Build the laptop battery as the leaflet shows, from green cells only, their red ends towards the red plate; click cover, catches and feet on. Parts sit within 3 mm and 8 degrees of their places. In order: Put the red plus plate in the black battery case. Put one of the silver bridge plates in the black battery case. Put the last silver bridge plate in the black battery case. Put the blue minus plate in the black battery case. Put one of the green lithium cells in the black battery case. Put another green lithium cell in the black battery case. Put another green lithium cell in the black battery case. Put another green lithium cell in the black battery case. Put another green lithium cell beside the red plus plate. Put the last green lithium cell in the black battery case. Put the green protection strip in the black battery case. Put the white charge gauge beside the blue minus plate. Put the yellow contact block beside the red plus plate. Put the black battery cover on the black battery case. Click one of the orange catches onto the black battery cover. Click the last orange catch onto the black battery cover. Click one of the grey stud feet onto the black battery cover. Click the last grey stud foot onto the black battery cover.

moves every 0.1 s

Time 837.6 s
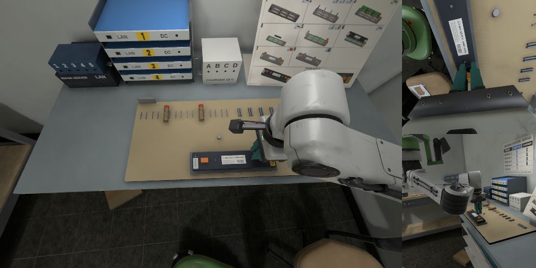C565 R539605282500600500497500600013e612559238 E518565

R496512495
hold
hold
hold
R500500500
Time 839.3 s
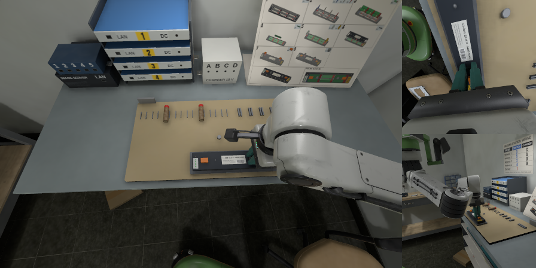C565 R538610281500600500497500600013e611562237 E518565

hold
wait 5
R500499500500499500511
hold
hold
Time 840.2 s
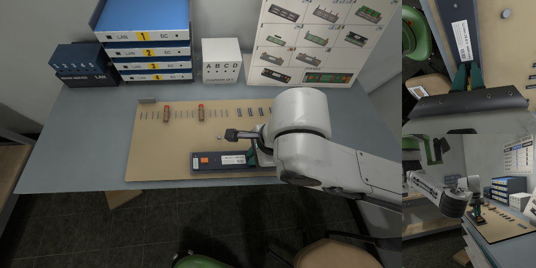C565 R538610281500600500496500600019e611562237 E518565

hold
hold
hold
R499496500
R498488501
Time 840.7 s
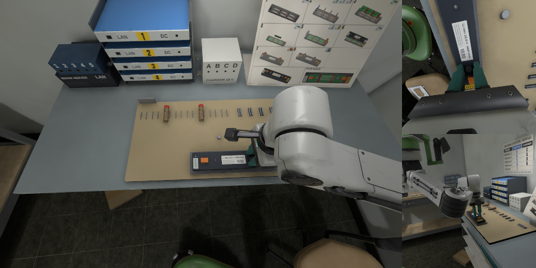C565 R538609281500600500496500600024e611562238 E518565

R493483506500498500500
R483483515500494500500
R473488524500491500500
R466494530500489500500e473489540
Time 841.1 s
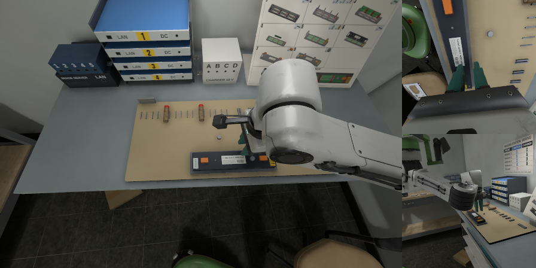C565 R529603289500600500487500599024e606558247 E518565

R464499531500489500500e470491538
R466503529501489500500e469495533
R473508523501491500500e475500523
R482512515500494500500e483503513
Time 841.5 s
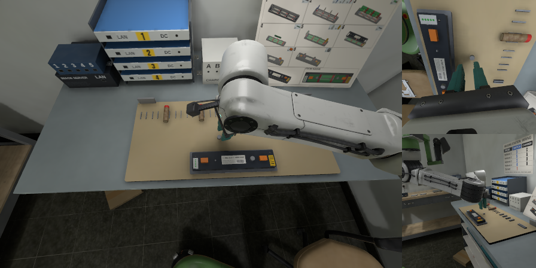C565 R517605300500600500473500596024e594555261 E518565

R491512508
hold
hold
hold
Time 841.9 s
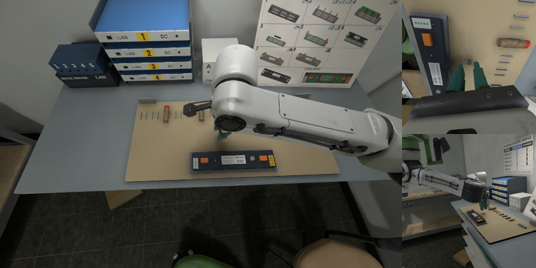C565 R515608301501600500471501596024e591557263 E518565

hold
R500508500
R500516500
R500517500
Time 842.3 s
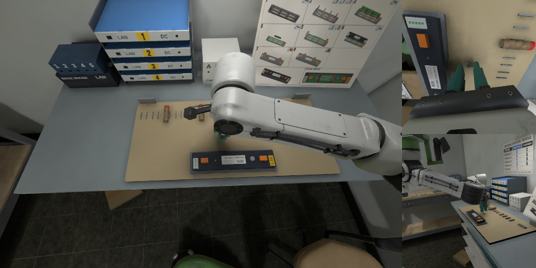C565 R515612301500600500471501596024e591559262 E518565

R500514499
R500510500
R500507500
R500504500
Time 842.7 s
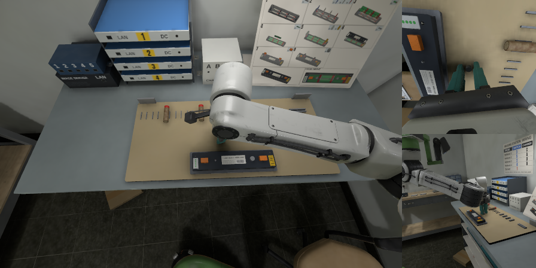C565 R515616301500600500471501596024e591562261 E518565

hold
hold
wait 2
R500499500501499501476
hold
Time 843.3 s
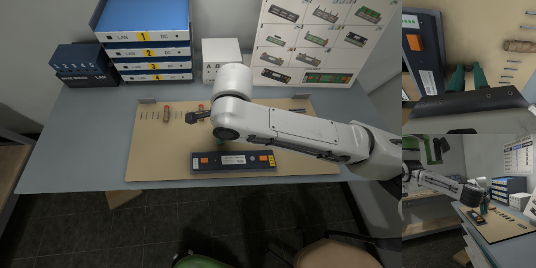C565 R515616301500600501471499596024e591562261 E518565

R500500499500500500500
hold
hold
hold
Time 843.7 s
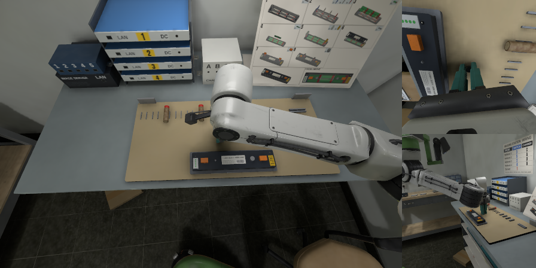C565 R515617301500600500471500596013e591562261 E518565

R500498500500499500500
R500491500500494500500e502490504
R499483498500487500500
R499479495500479500500
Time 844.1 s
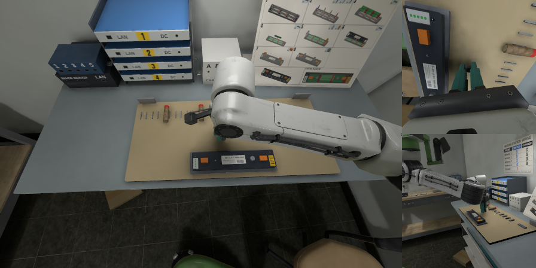C565 R515612301500600500458500591013e592558262 E518565

R498479491500473500500
R497482487500470500500
R496487484499470500500e504484503
R497492482499470500500
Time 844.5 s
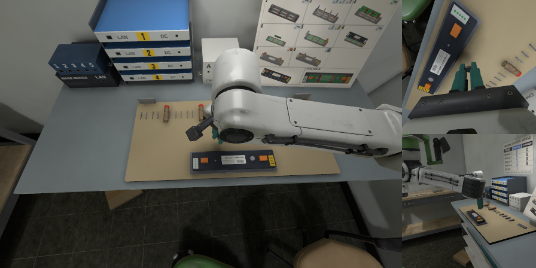C565 R514605295500600500424500565013e594552263 E518565

R496495481500470500500
R496498480500471500500
R495500479500471500500
R495502478500470500500e501494501
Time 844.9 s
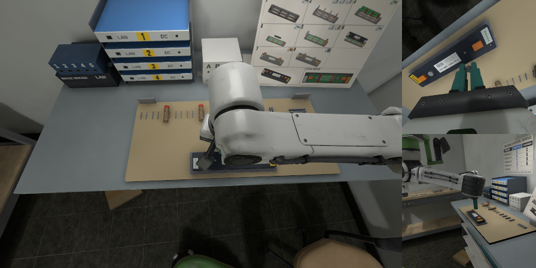C565 R512605286500600500403500526013e595550263 E518565

R495504478500471500500e501494501
R497508483499478500500
R498511490499486500500
R499509496500493500500
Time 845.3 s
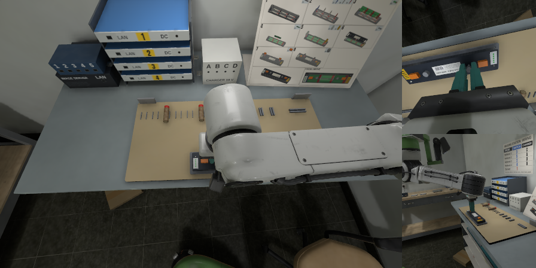C565 R511608280500600500400500497013e595549263 E518565

hold
hold
R500499500
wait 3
R500501500
R501502499
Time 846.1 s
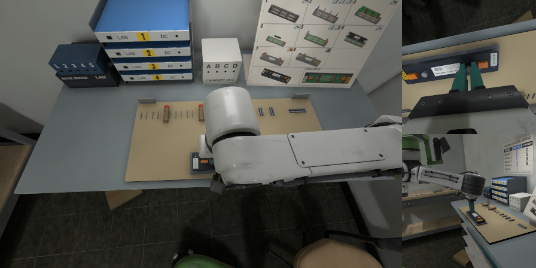C565 R511609280500600500400500496013e595550263 E518565

R501503499
R500504499
R500505500
R500506500
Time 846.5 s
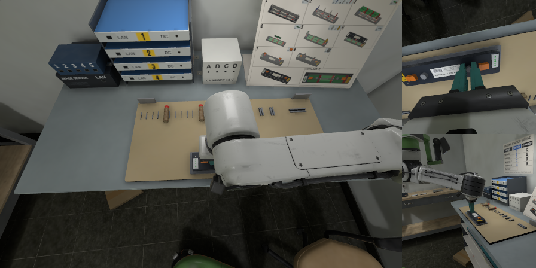C565 R511610280500600500400500496013e595550262 E518565

R500507500
R500509500
R500511500
R500500500
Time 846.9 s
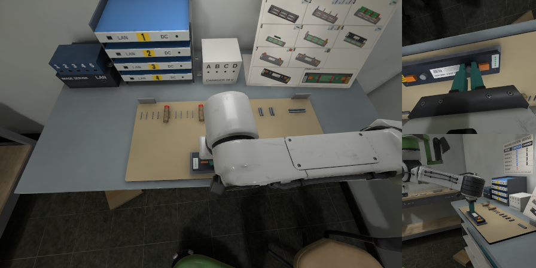C565 R511611280500600500400500494014e596551264 E518565

hold
hold
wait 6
R500499500500500500510
R500499500500500500505
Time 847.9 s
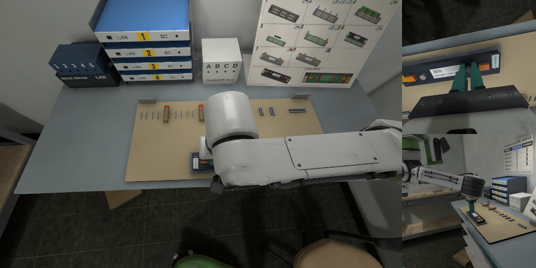C565 R511611280500600500400500496013e595551262 E518565

hold
hold
hold
hold
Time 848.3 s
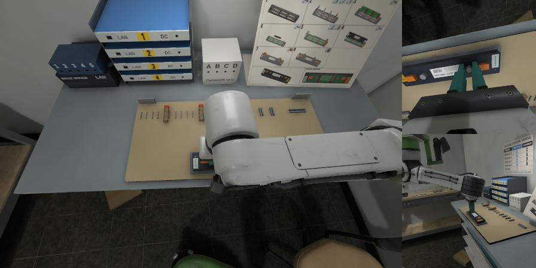C565 R511610280500600500400500496018e595551262 E518565

R500496500
R500490500
R500489499
R500494500
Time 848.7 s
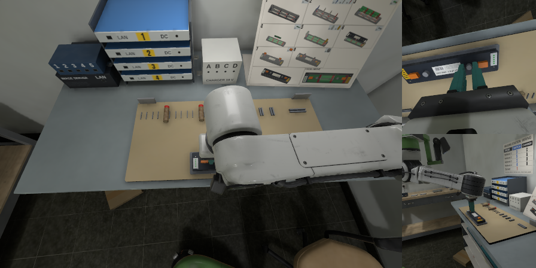C565 R511607280500600500400500496018e595549263 E518565

R500498500
hold
hold
R500487497500500500540
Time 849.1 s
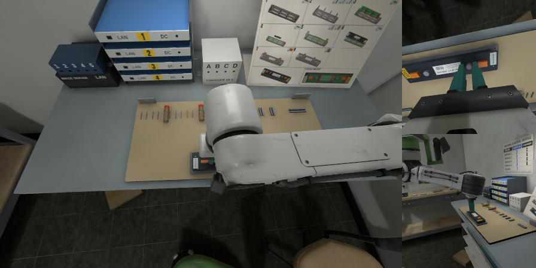C565 R511607280500600500400500496018e595549263 E518565

R500474494500500500540
R500466493500500500540
R500467493500500500540e500477505
R501473494500500500532
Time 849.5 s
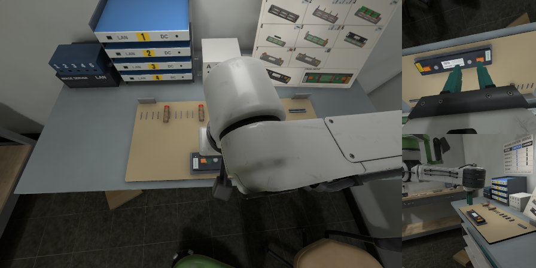C565 R511593277500600501400500496041e596542264 E518565

R500481496
R500490498
R500496499
hold
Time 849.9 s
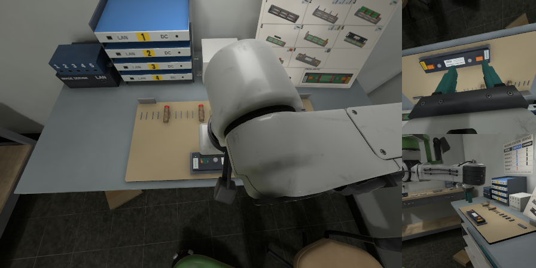C565 R511589276500600500400500497058e596538265 E518565

hold
hold
hold
hold
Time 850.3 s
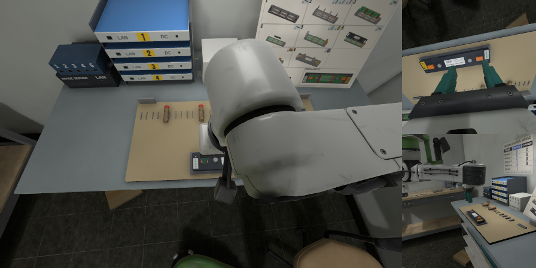C565 R511589276500600500400500497060e596538265 E518565

hold
hold
hold
hold
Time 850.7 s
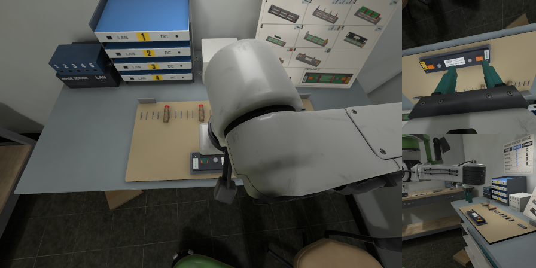C565 R511589276500600500400500497060e596538265 E518565

done
